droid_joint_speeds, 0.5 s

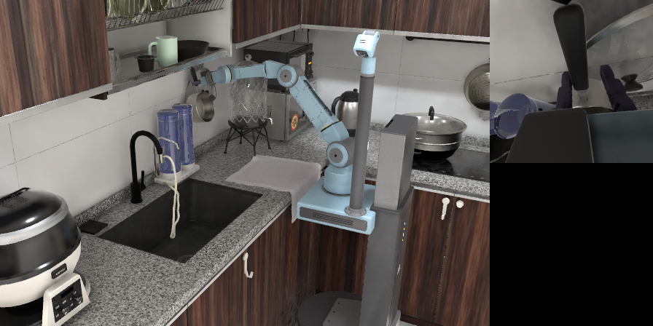R joints 14 39 14 63 -8 9 -7, 847 -78 408, 94 -1 -34, -1 -100 1, 40. Torso joints 581. Base. Camera -538 2138 1032, 42 -83 -37, -89 -45 0

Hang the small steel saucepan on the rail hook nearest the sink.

[0.21, -0.51, 0.15, 0.69, 0.09, -0.18, 0.05, 0.38, 0.000, 0.000, 0.000, 0.000]
